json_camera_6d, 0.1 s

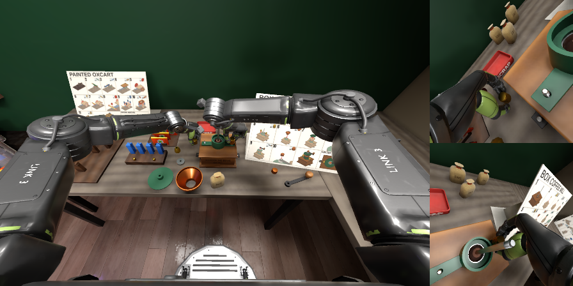R 73 -18 622, 0 68 73, 78 -46 43, 16, tips 16 31 124, 23 62 125, 6 63 125, -10 40 62, -21 40 56. L -107 -15 746, 0 68 73, -34 68 -64, 29, tips 15 -25 124, 24 -69 125, 7 -69 125, -10 -40 66, -21 -39 60. Base. Head 0 47. Camera 557, 0 -68 -73
{"right": {"position": [0.073, -0.018, 0.622], "rotation": [-0.627, -0.568, 0.533, 0.779, -0.459, 0.427], "gripper": 0.016, "thumb": [0.016, 0.031, 0.124], "index": [0.023, 0.062, 0.125], "middle": [0.006, 0.063, 0.125], "ring": [-0.010, 0.040, 0.062], "little": [-0.021, 0.040, 0.056]}, "left": {"position": [-0.107, -0.015, 0.746], "rotation": [0.940, 0.251, -0.230, -0.341, 0.684, -0.645], "gripper": 0.029, "thumb": [0.015, -0.025, 0.124], "index": [0.024, -0.069, 0.125], "middle": [0.007, -0.069, 0.125], "ring": [-0.010, -0.040, 0.066], "little": [-0.021, -0.039, 0.060]}, "base": [0.000, 0.000, 0.000], "head": [0.004, 0.813]}

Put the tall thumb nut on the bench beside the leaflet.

{"right": {"position": [0.074, -0.020, 0.620], "rotation": [-0.860, -0.371, 0.350, 0.510, -0.629, 0.587], "gripper": 0.002, "thumb": [0.016, 0.046, 0.119], "index": [0.022, 0.055, 0.123], "middle": [0.006, 0.055, 0.122], "ring": [-0.010, 0.040, 0.059], "little": [-0.021, 0.040, 0.054]}, "left": {"position": [-0.107, -0.015, 0.746], "rotation": [0.940, 0.252, -0.230, -0.341, 0.684, -0.645], "gripper": 0.029, "thumb": [0.016, -0.025, 0.124], "index": [0.024, -0.069, 0.125], "middle": [0.007, -0.069, 0.125], "ring": [-0.010, -0.041, 0.065], "little": [-0.021, -0.039, 0.060]}, "base": [0.000, 0.000, 0.000], "head": [0.004, 0.813]}
